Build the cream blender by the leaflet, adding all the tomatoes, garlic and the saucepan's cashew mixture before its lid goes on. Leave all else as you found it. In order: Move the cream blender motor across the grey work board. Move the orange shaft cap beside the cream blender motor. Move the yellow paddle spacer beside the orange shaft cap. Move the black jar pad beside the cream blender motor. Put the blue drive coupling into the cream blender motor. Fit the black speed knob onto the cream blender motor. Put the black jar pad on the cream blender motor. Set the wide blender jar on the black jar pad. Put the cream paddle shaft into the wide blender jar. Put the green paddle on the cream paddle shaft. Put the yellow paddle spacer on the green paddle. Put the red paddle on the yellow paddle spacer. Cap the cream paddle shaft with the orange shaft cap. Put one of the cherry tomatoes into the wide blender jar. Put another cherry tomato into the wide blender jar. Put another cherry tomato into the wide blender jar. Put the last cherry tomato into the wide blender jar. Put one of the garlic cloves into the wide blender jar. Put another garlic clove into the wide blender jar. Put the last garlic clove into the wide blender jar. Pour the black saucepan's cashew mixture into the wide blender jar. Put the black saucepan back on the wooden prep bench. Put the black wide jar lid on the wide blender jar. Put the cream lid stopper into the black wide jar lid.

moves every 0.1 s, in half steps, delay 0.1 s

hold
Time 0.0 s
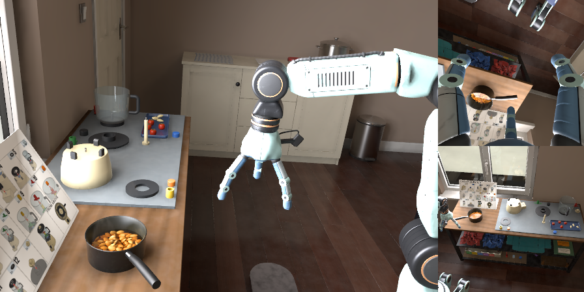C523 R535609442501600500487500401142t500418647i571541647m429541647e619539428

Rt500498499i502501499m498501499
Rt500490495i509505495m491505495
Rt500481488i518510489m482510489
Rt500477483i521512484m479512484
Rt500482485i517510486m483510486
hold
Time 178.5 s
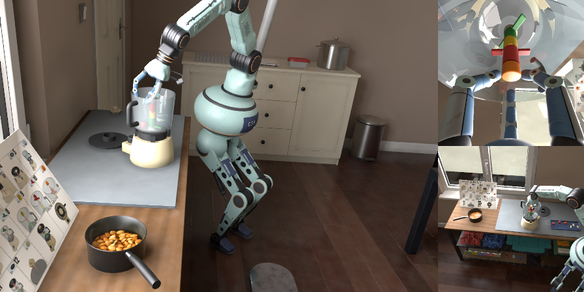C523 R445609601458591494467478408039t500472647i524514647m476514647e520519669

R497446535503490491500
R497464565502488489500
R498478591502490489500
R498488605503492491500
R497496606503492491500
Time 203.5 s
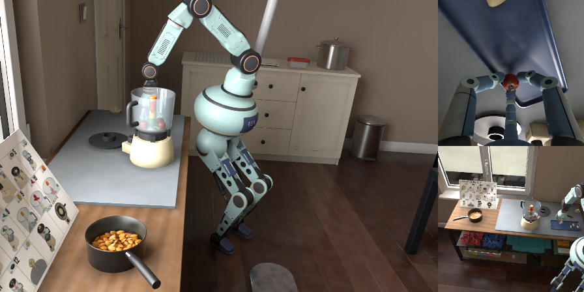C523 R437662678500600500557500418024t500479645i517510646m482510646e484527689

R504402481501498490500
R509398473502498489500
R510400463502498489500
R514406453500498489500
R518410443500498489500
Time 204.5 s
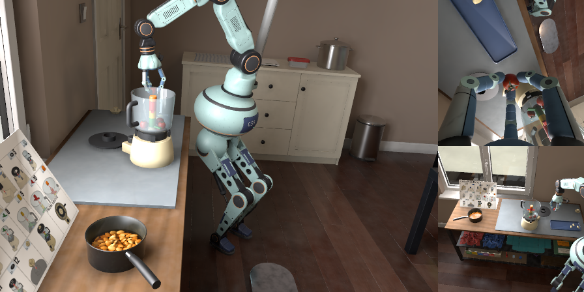C523 R445614655518598502558491419024t500479645i517510646m482510646e503514689

R528440414500498489500
R528442414500498489500
R528444411500498492500
R528446411500498492500
R529456407500500489500
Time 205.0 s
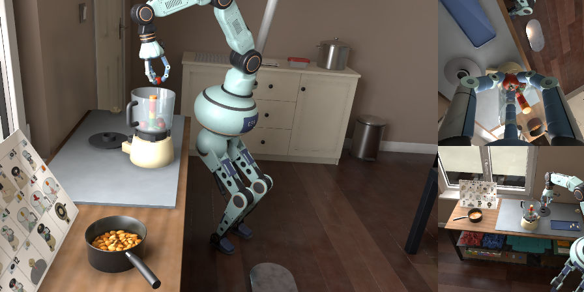C523 R453598632526597503558487420024t500479645i517510646m482510646e504518680

R526468404499500486500
R522494411499498486500
R517522423499498486500
R511556444501498484500
R502578466501498487500
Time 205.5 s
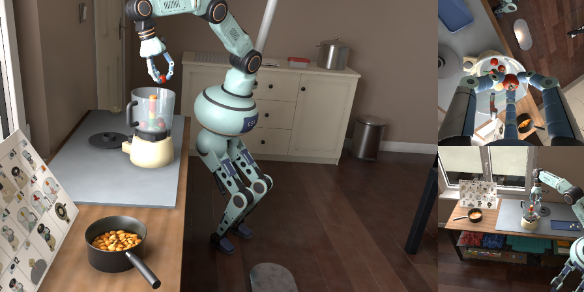C523 R460592608536593505558482420024t500479645i517510646m482510646e498533667

R498582485
R498574496i495496497m506495497
R500558500
R500540500
R499522501t500504499i496497499m505496498
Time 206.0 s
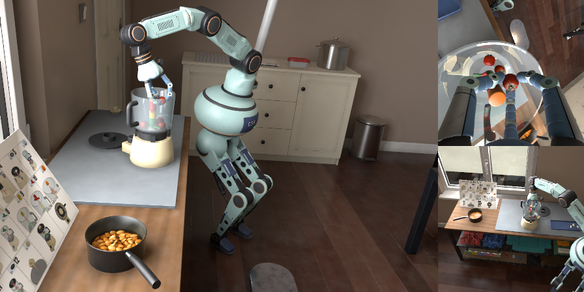C523 R461611603542591506557479421024t500479645i517509645m482509646e494543662

Rt500503499i498498499m504497498
R500500500
Ri497498499
R500500500t500503499i497499499m503498499
Rt500501500i499499500m501499500
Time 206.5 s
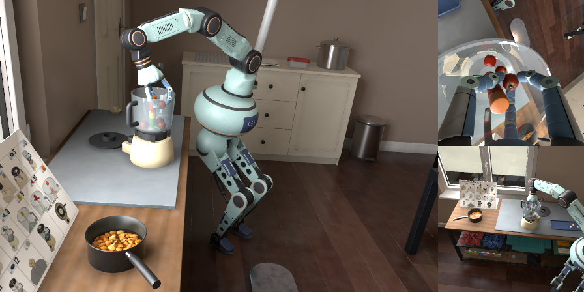C523 R461614604541591506557479421025t500479646i518509646m482509646e494544662

Rt500499500i501500500m499501500
Rt500497500i503501500m497502500
Rt500496500i503502500m497502500
hold
Ri503502500m497502500
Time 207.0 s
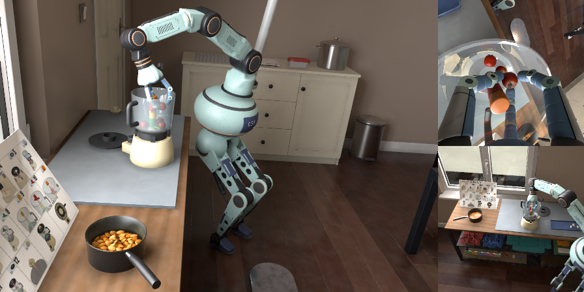C523 R461614604541591506557479421030t500476646i520510646m480511646e494543662

Rt500499500i502502500m498502500
hold
Rt500499500
hold
Rm500501500
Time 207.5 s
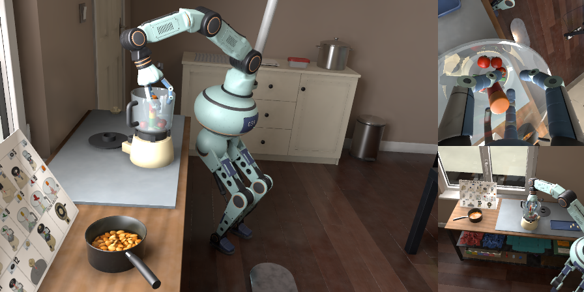C523 R461614604541591506557479421036t500474646i523513646m477513647e494543662

hold
R500498500
R500484500
R500464500t500503501i498499501m502499500
R500442500t500502499i497498499m504497498
R500424503500502500500t500502500i498499500m502499500
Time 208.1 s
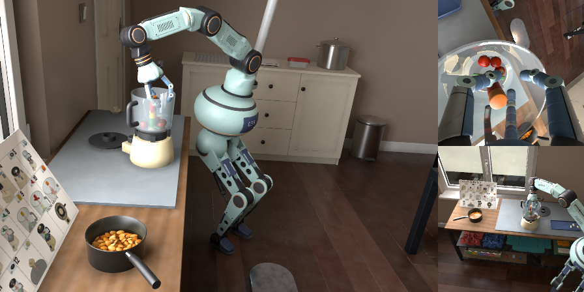C523 R461611604541591506557479421036t500474646i523513646m477513647e494543662

R501418514500514503500t500503499i496498499m504497499
R503420530500524508500t500499501i501501501m498501501
R502440551499530513500t500502500i496498499m503498499
R497468571499532513500t500499501i501501501m499501501
R490502587500528511500
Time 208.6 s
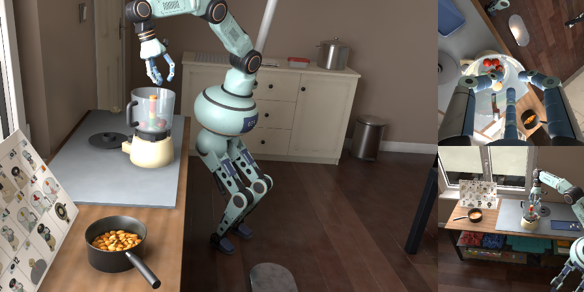C523 R461591610536593499545482413030t500476646i520511646m480511646e500528670

R488528595503526511500
R488544595505522510500
R486552591503520508500
R486556588503520508500
R488558587503520508500
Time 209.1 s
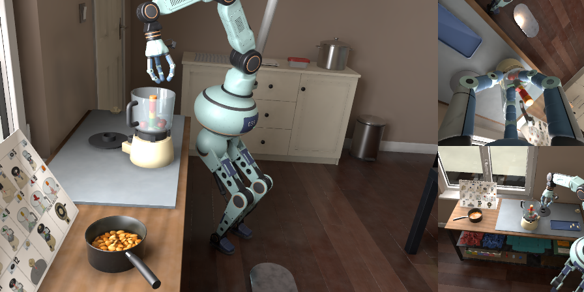C523 R457599634526596492525486404031t500476647i520512647m480512647e509513685

R489560585504520507500
R488562587506520508500
R485560587506520508500
R486558585506520508500
R488560587506520508500
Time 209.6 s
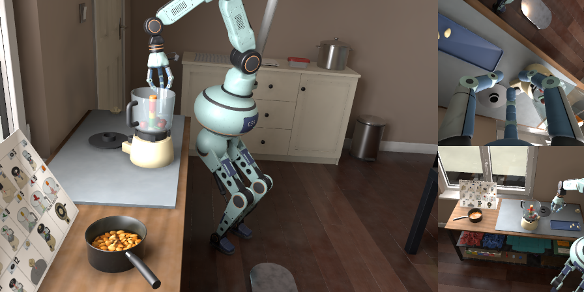C523 R454614655519598491509489401031t500476647i520512647m480512647e510508693

R489560585506520508500
R488558584506520508500
R486560585506520508500
R488560587504520507500
R488560587506520505500
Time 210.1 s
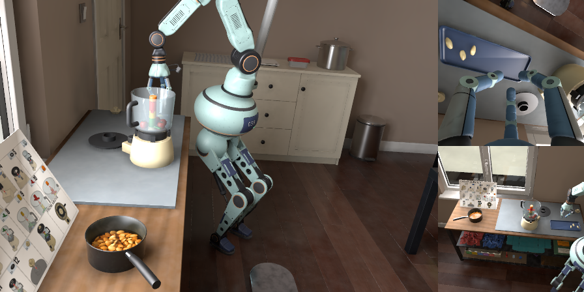C523 R450632681509599493489494401031t500476647i520512647m480512647e504509699

R488564584507518507500
R487566578507516507500
R490568567506518505500
R492566553506520505500
R496552534506516505500
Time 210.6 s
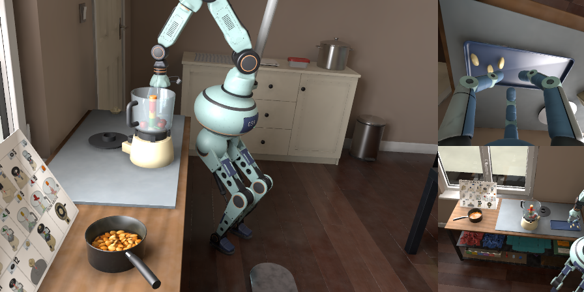C523 R446649702503600496472497404031t500476647i520512647m480512647e491514706

R499534516507512504500
R502518504
R501506499501502501500
hold
hold
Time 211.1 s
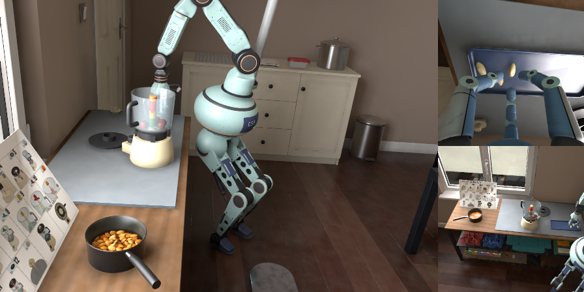C523 R446658707500600500463500407031t500476647i520512647m480512647e486518706

hold
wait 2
R500502500500494500500
R500504497500486500500
R501508496500478500500
R503510497500472500500
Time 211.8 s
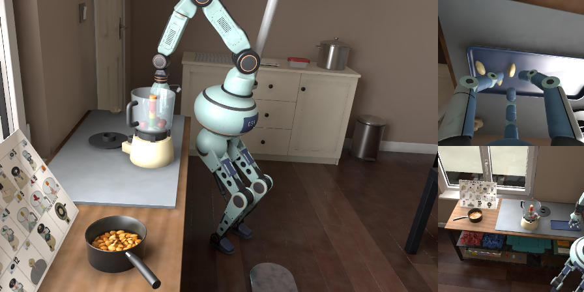C523 R446658706500600500470500405031t500476647i520512647m480512647e485519706

R501510499500470500500
R500512497500470500500
R501520496500478500500
R503530497500488500500
R501534499
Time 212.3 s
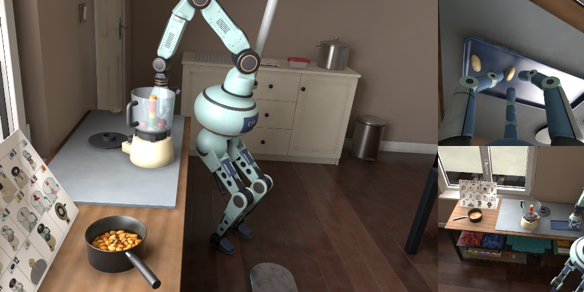C523 R446663706500600500493500400031t500476647i520512647m480512647e483521704

R500532500
R500518500
R500506500
hold
Rt500506500i495497500m505497500
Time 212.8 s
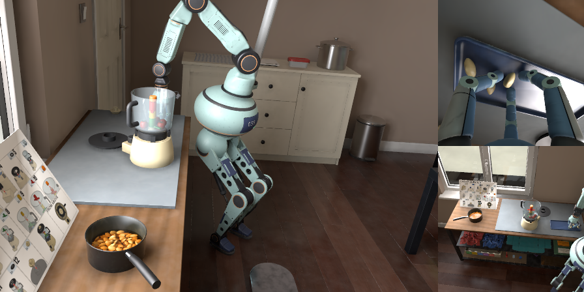C523 R446667706500600500494500400031t500476647i520512647m480512647e479525703

Rt500502499i498498499m502498499
Rt500505498i493496497m507496497
Rt500508497i490494495m510494495
Rt500509497i489494495m511494495
Ri493496497m507496497
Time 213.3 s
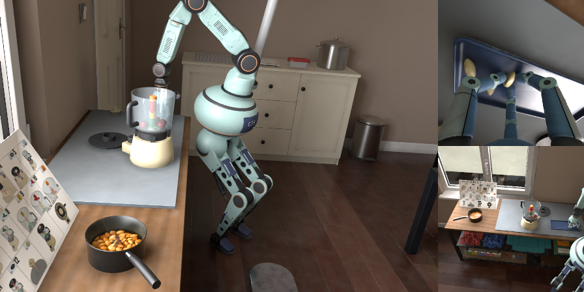C523 R446668706501600500494500400015t500483645i513508644m487508644e479525703

hold
Rt500506498i498497500m505495498
hold
R500498500
R500484500
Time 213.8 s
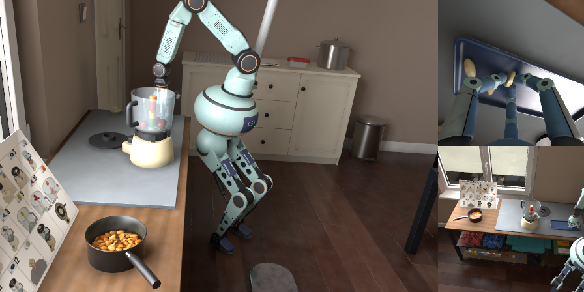C523 R446668706500600500494500400012t500483645i510507644m489508644e479525703

R499466499500500503500t500507497i497495498m506493496
R500440492499504504500
R501418484497506506500
R500410470496506507500
R501408455495508509500
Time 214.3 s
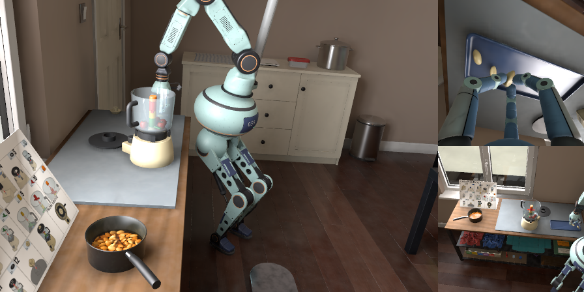C523 R446653703496600498491498400012t500483645i510506644m489507644e489516704

R501412441495508509500t500508497m505493497
R500420432496506507500
R497426424497506506500
R498430417497506506500
R498438414496504507500
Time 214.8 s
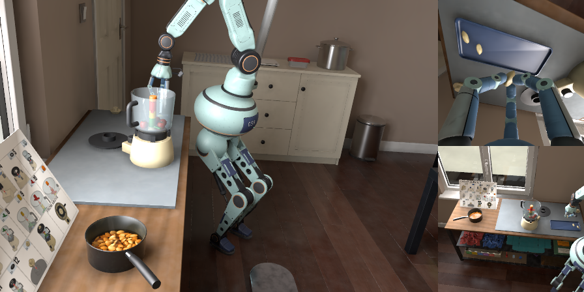C523 R446631685489599496485494401012t500483646i510506644m489507645e509506701

R498442411496504507500
R500444409497506506500
R501444408495506506500t500509496i498496499m504493496
R499446407496506507500
R500446409496506507500
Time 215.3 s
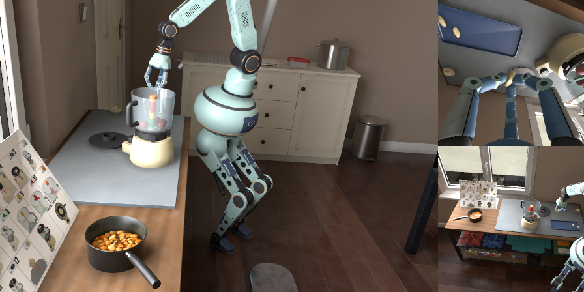C523 R446615661482598494481490402012t500483646i510506644m489506645e520503696

R499446407496506507500
R500446409496504507500
R498446408496504507500
R500448409497506506500
R501448405497506506500
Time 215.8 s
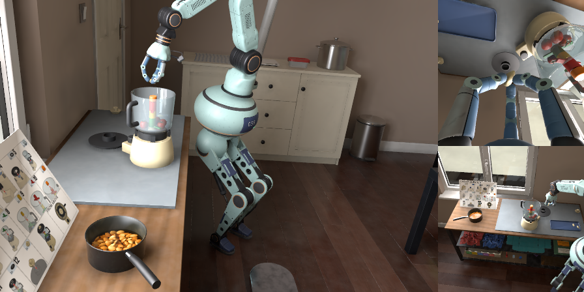C523 R445600636475596493476487404012t500483646i510506644m489506644e524505690

R499452404497506509500i499496499m504493497
R498462402496506510500
R499476401496506510500
R501502411498508511500
R500528426496508513500
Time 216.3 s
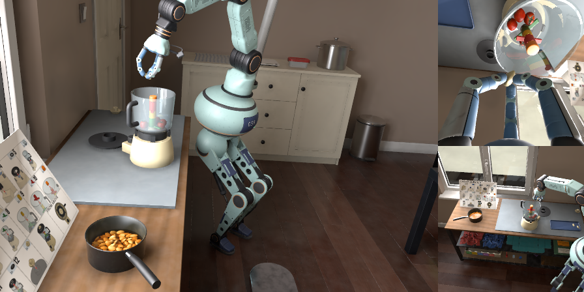C523 R445590610466594493471483406012t500483646i510506645m488506645e522511680

R501556452496508513500
R501576476496508510500
R500580492
R500572497t500510496i500496499
R500556500
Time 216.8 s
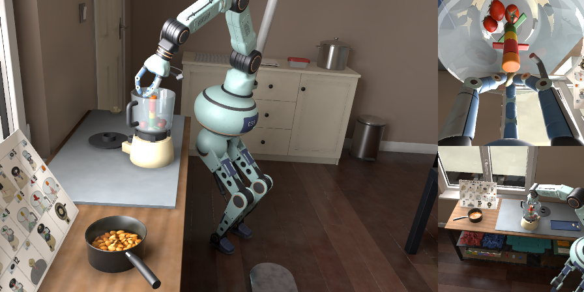C523 R445607601458591494467479408012t500483646i510506645m488506645e520518670

R501542501
R501520501
hold
R500500500
hold
Rt500507497i500497499m503495498
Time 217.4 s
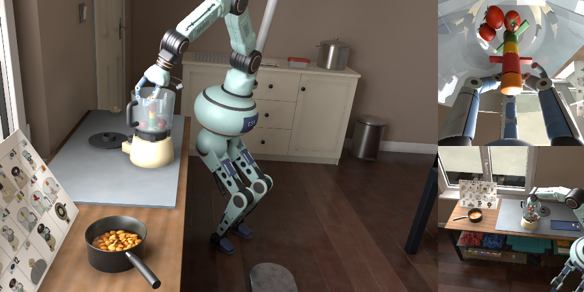C523 R445614601458591494467478408012t500483646i510506645m488506645e519521667

Rt500502499i500499500m501498499
Rt500499500i501501500m499501500
Rt500497500i503502500m497501500
Rt500496500i505502500m496502500
hold
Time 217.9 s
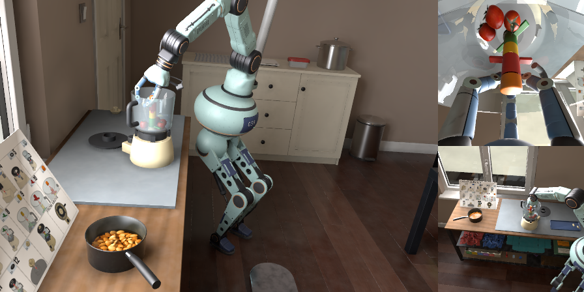C523 R445614601458591494467478408016t500481646i512507645m487508645e519521667

Ri505503501m496502501
Rt500499500i505503501m496502501
Rt500499500i504502501m497502501
Rm498502501
Ri502501501m498501501
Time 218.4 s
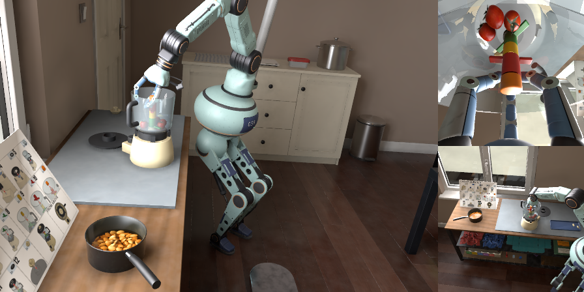C523 R445614601458591494467478408027t500478646i518511646m482510646e519521667

hold
hold
R500482500
R500462500t500499500i501501500m499501500
R499436501
R499416504501496499500t500499500
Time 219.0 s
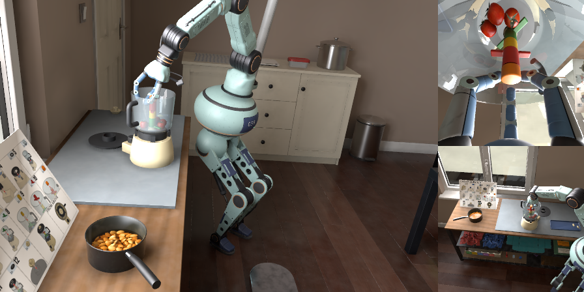C523 R445609601459591493467478408030t500477646i520512647m480511647e520520669

R499410516503490494500
R497418533502484489500
R495450558504480487500
R493482581504480487500
R493514592504484490500
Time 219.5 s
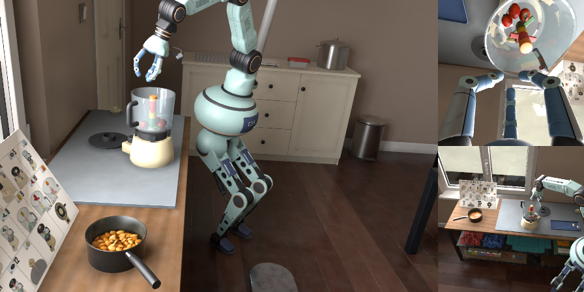C523 R445590611467594491478483404031t500476646i521512646m479512647e521512678

R494534598503486491500
R495548596503488491500
R495554594504488493500
R495558594507488493500
R495560594505488491500
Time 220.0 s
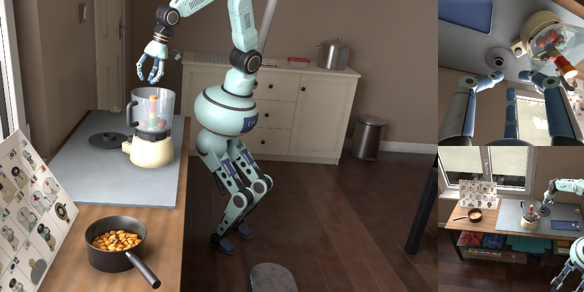C523 R443600634475596489488486402031t500476646i521512646m479512647e522506689

R493560592504488493500
R493558592505488494500
R495558594507488493500
R495558591505488491500
R495558591504488493500
